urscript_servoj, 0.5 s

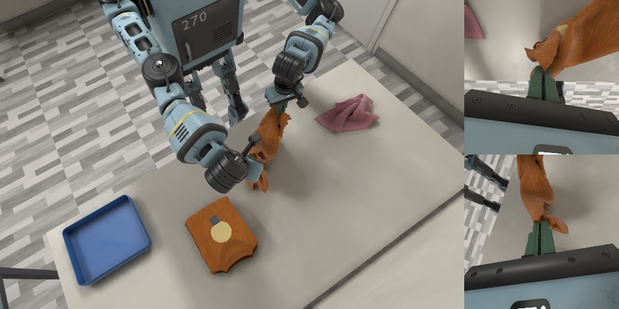R joints 100 6 -91 11 -57 103 -112, 597 -159 285, -29 48 -82, 86 52 0, 2. L joints 78 17 -69 91 68 -102 55, 465 56 201, 0 -1 -100, -20 -98 1, 3. Torso joints 506. Base. Camera 867 -329 999, -40 17 -90, 52 85 -7
servoj([1.7383, 0.1076, -1.5968, 0.2007, -0.9957, 1.8008, -1.9594]) # right
rq_move(251) # right
servoj([1.3562, 0.3028, -1.2069, 1.5804, 1.1894, -1.7882, 0.9625]) # left
rq_move(249) # left
set_torso([0.506])
set_base([0.000, 0.000, 0.0000])

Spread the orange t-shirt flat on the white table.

servoj([1.7310, 0.1283, -1.5232, 0.2459, -1.0620, 1.7969, -1.9341]) # right
rq_move(253) # right
servoj([1.4213, 0.3149, -1.2342, 1.5824, 1.2526, -1.7840, 0.9088]) # left
rq_move(255) # left
set_base([0.000, 0.000, -0.0001])
